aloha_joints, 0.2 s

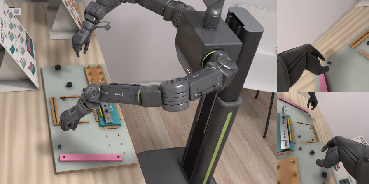R joints 90 61 -90 108 85 -54 9, 534 -201 173, 0 0 -100, 77 64 0, 18, tips 13 18 104, 13 61 105, 5 37 62, -8 34 56, -18 33 50. L joints 103 37 -122 85 68 -44 64, 644 196 105, -1 0 -100, -100 1 1, 11, tips 12 -23 104, 12 -56 105, 5 -36 62, -8 -34 56, -18 -33 50. Torso joints 689. Base. Camera 827 1305 1208, -29 -73 -62, -96 26 14
[1.795, 0.639, -2.134, 1.488, 1.185, -0.767, 1.109, 0.13, 0.012, -0.023, 0.104, 0.012, -0.056, 0.105, 0.005, -0.036, 0.062, -0.008, -0.034, 0.056, -0.018, -0.033, 0.050, 1.573, 1.066, -1.566, 1.884, 1.475, -0.935, 0.161, 0.22, 0.013, 0.018, 0.104, 0.013, 0.061, 0.105, 0.005, 0.037, 0.062, -0.008, 0.034, 0.056, -0.018, 0.033, 0.050, 0.689, 0.000, 0.000, 0.000]

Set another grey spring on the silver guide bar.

[1.688, 0.584, -2.133, 1.260, 1.257, -0.654, 0.963, 0.14, 0.013, -0.023, 0.104, 0.013, -0.055, 0.105, 0.005, -0.037, 0.062, -0.008, -0.034, 0.056, -0.018, -0.033, 0.050, 1.574, 1.066, -1.565, 1.884, 1.477, -0.936, 0.161, 0.22, 0.012, 0.018, 0.104, 0.012, 0.061, 0.105, 0.005, 0.037, 0.062, -0.008, 0.034, 0.056, -0.018, 0.033, 0.050, 0.689, 0.000, 0.000, 0.000]
